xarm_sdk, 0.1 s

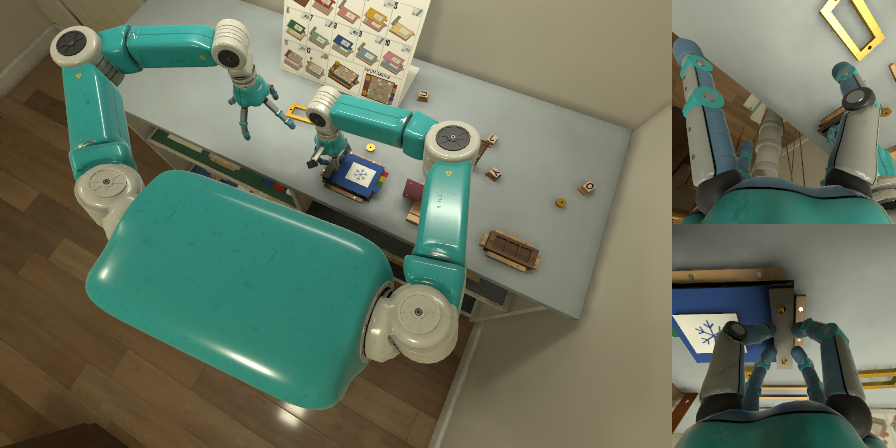R 412 38 47, 0 -2 -100, 78 62 -1, 28, tips 0 -20 122, 19 0 122, 0 21 122, -21 0 122. L 408 230 159, 0 0 -100, 100 -9 0, 124, tips 0 69 123, 92 0 112, 0 -68 123, -96 0 109. Base. Camera -12 -202 845, 29 19 -94, 39 -92 -6
right.set_servo_cartesian([412.4, 37.9, 46.9, -179.3, 0.7, 128.3])
right.set_gripper_position(187)
right.move_thumb(0.0, -20.3, 121.9)
right.move_index(19.3, 0.0, 122.2)
right.move_middle(0.0, 20.9, 122.1)
right.move_ring(-20.8, 0.0, 122.5)
left.set_servo_cartesian([408.0, 230.2, 158.7, 180.0, 0.2, 85.0])
left.set_gripper_position(833)
left.move_thumb(0.0, 68.5, 123.3)
left.move_index(92.4, 0.0, 111.9)
left.move_middle(0.0, -68.5, 123.2)
left.move_ring(-96.0, 0.0, 108.7)
base.move(0.0, 0.0, 0.0)

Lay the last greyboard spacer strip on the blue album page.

right.set_servo_cartesian([412.3, 38.1, 46.9, -179.3, 0.6, 128.4])
right.set_gripper_position(273)
right.move_thumb(0.0, -27.5, 122.9)
right.move_index(27.4, 0.0, 123.2)
right.move_middle(0.0, 27.4, 123.1)
right.move_ring(-27.8, 0.0, 123.0)
left.set_servo_cartesian([407.9, 230.3, 158.7, 179.9, 0.2, 85.0])
left.set_gripper_position(829)
left.move_index(96.4, 0.0, 107.9)
left.move_middle(0.0, -68.4, 123.3)
left.move_ring(-96.2, 0.0, 109.1)
